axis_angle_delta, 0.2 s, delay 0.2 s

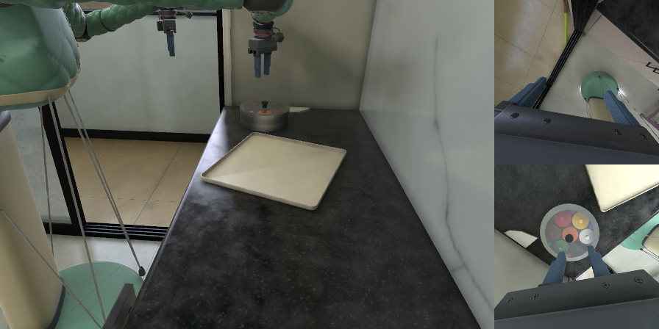R 759 162 203, 0 0 -100, -80 -60 0, 42. L 456 452 242, 0 0 -100, 0 -100 0, 110. Base. Camera 393 -1066 515, 22 85 -47, 97 -24 0

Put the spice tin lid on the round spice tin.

right position: -3.0 -3.1 3.0; rotation: -0.35 0.93 -0.06 0.2
left position: 0.0 -0.1 0.1; rotation: -0.03 1.00 -0.05 0.1
base: 0.0 0.0 0.0
